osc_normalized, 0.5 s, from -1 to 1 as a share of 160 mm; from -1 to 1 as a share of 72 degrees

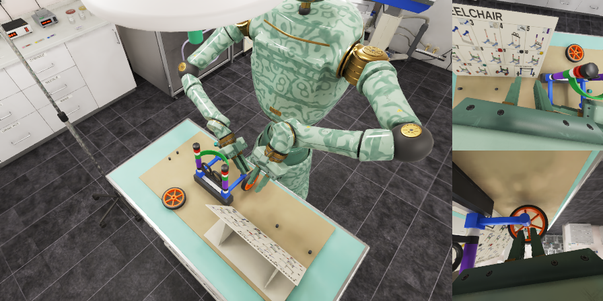R 417 64 97, 13 79 -60, -97 -2 -22, 13. L 500 173 209, 52 -9 -85, -17 -99 1, 27. Base. Camera 878 424 958, -44 -44 -78, -69 73 -2

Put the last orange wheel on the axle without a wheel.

[-0.007, -0.321, 0.086, -0.125, -0.188, 0.165, 0.44, 0.000, 0.000, 0.000, 0.000, 0.000, 0.000, 0.52, 0.000, 0.000, 0.000]
